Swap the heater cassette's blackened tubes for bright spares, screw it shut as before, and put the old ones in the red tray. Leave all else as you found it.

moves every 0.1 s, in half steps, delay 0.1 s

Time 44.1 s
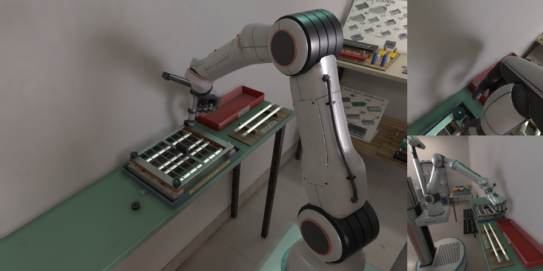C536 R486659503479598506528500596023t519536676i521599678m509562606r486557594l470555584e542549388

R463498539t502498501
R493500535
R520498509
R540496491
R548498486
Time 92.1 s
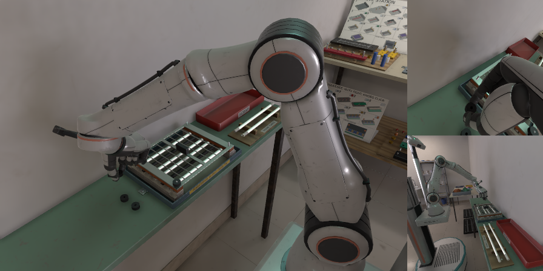C536 R434659427480598507529499596007t522546676i523584678m509564589r485561579l469560572e529548364

R503512499
hold
hold
hold
R496502502
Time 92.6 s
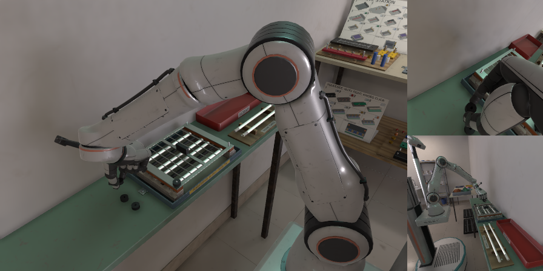C536 R434663426480598506528500596007t522546676i523584678m509564589r485561579l469560572e527548365

R488508505
R477516507
R469520510
R477526507
R489528503
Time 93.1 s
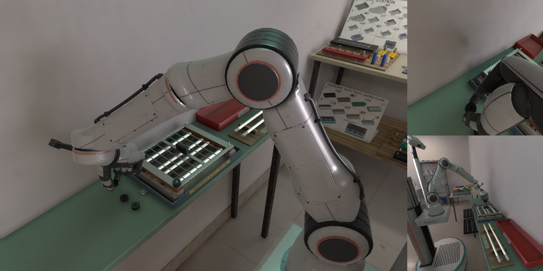C536 R428667428480598506528500596007t522546676i523584678m509564589r485561579l469560572e521551366

R499524502
R503520499t502513496i502487496
Rt501504499i501496499
R503500499t500499500i500501500
Rt500499500i500501500
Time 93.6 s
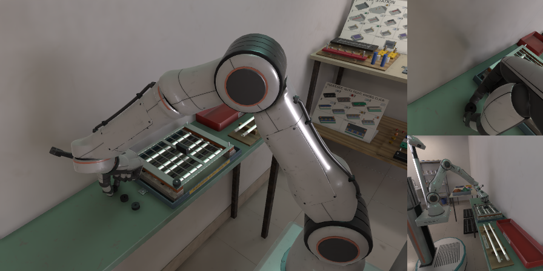C536 R427673428480598506528500596008t522545676i523585678m509564589r485561579l469560572e517554367

Rt500498500i500502500
Rt500498500i499502500
Rt500495500i499506500m500499502r500499502l500499502
Ri499506500m500500503r501496504l500500504
Rt499498500m500498510r500497509l500498505
Rm500499506r500499506l501497508
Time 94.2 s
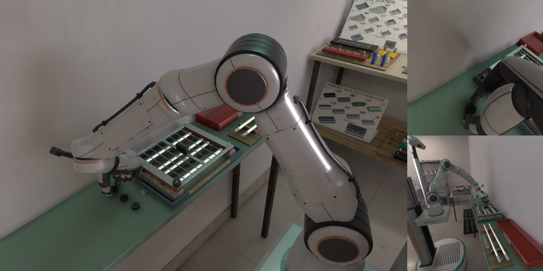C536 R427673428480598506528500596016t522540676i522591678m510564590r486559581l468559574e518554367

Rm499499510r500500504
Rm499500508r500500503l501500504
Rr500500503l501500502
Rr500500503l501500502
Rm500500502r500500503
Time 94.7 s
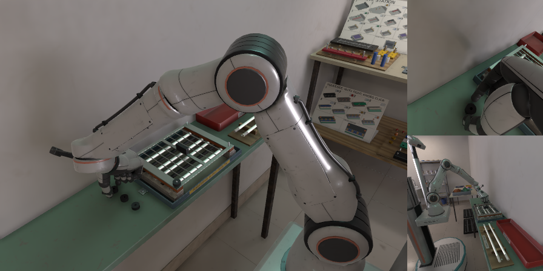C536 R427673428480598506528500596017t521539676i522594678m509562604r486557589l469557582e518554367

Rr500500503l500499502
R502486501r500500503
R502468501
R505446499
R513432498l501500500
R523432497
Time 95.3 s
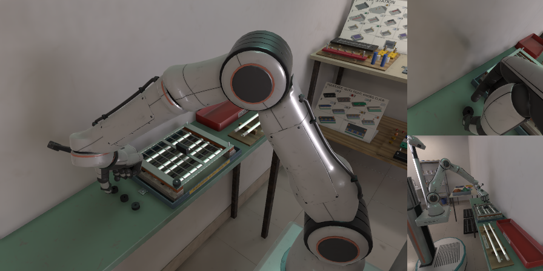C536 R427667428480598506528500596017t521540676i522594678m509562605r486557594l469555585e521552367

R538436494
R559450491
R580462487t500497500i499503500
R596478482t500495500i499505500
R606490481
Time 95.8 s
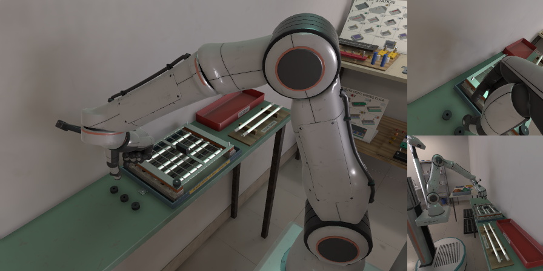C536 R440652426480598506528500596017t521539676i522594678m509562605r486557594l470555585e537544362

R613496481
R615498482i500501500
R605500483
R593504483
R562512490
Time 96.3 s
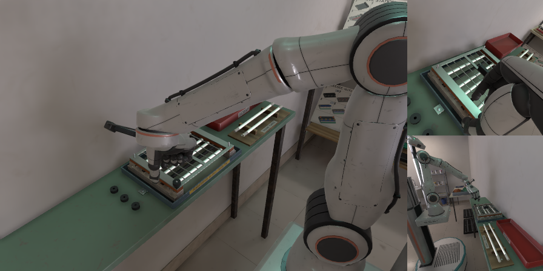C536 R469651421479598506528500596024t521535676i522598678m509562606r486557594l470555585e563540354

R531520495
R507516500
R502506501
hold
hold
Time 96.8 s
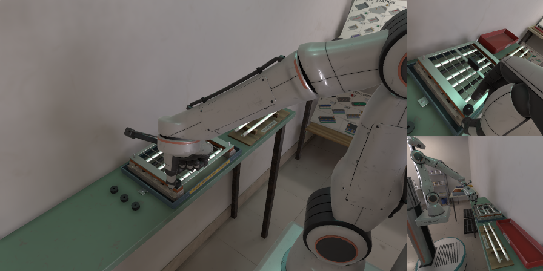C536 R477654419480598506528500596024t521535676i522598678m509562606r486557594l470555585e569540352

R485522533
R476542560
R493536547
R519510511
R539496493
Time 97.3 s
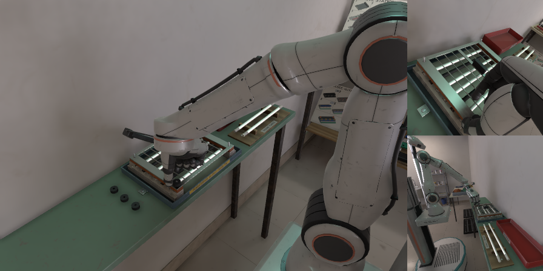C536 R474660427481598505528501596024t521534676i522598678m509562606r486557594l470555585e560540356

R547498488t497502500
R547500488t493504500
R535502488t492509499
R493502480t494509499
R454500475t499503500
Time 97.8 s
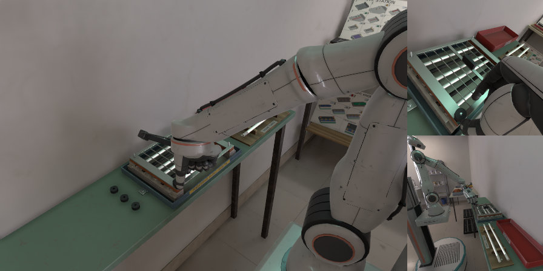C536 R483660424480598506529500596025t521533677i522598678m509562606r486557594l470555585e569540351

R449500507t502499500
R464500542
R493500535
R520498509
R539496493
